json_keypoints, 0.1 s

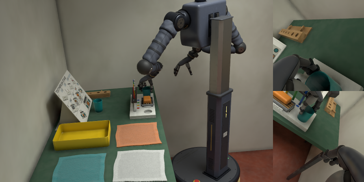R 249 -60 141, 0 0 -100, 71 70 0, 96, tips 15 -12 123, 21 106 124, 4 106 125, -13 107 122, -28 104 102. L 360 228 75, 0 0 -100, -93 -36 0, 56, tips 16 -9 124, 24 -81 126, 6 -81 125, -10 -42 56, -22 -41 51. Base. Camera -1152 1571 906, 71 -59 -38, -66 -75 -7
{"right": {"points": [248.9, -59.7, 260.6, 207.7, -100.6, 140.6, 290.1, -18.8, 140.6], "thumb": [15.0, -12.0, 123.1], "index": [21.1, 105.7, 124.2], "middle": [4.0, 106.3, 125.3], "ring": [-12.5, 106.7, 121.6], "little": [-28.1, 104.4, 102.2]}, "left": {"points": [360.2, 228.2, 194.8, 324.7, 214.5, 74.7, 396.2, 241.7, 74.8], "thumb": [15.7, -9.4, 124.4], "index": [23.6, -80.8, 125.6], "middle": [6.2, -81.0, 125.3], "ring": [-10.1, -42.1, 56.2], "little": [-21.8, -41.4, 51.2]}, "base": [0.0, 0.0, 0.000]}

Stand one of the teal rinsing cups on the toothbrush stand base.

{"right": {"points": [249.0, -59.3, 260.8, 207.8, -100.3, 140.8, 290.1, -18.5, 140.8]}, "left": {"points": [360.2, 228.5, 194.0, 322.8, 214.2, 73.9, 397.9, 242.7, 74.0], "thumb": [15.7, -6.8, 124.4], "index": [23.6, -83.3, 125.6], "middle": [6.2, -83.5, 125.3], "ring": [-10.5, -41.6, 56.7], "little": [-21.4, -41.0, 51.5]}, "base": [0.1, 0.0, 0.000]}
